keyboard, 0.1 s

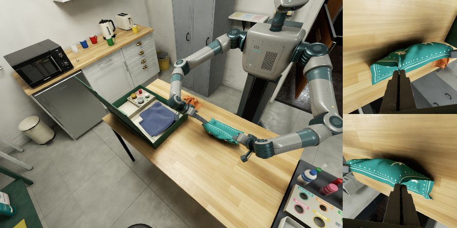R 129 850 686, 71 70 -7, -42 50 75, 2. L 295 850 540, -16 70 69, -80 -50 32, 2. Base. Camera 978, -8 74 67, 99 11 0

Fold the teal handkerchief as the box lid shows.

R> a5 f1 s6 x1 L> a5 f1 s7 x2
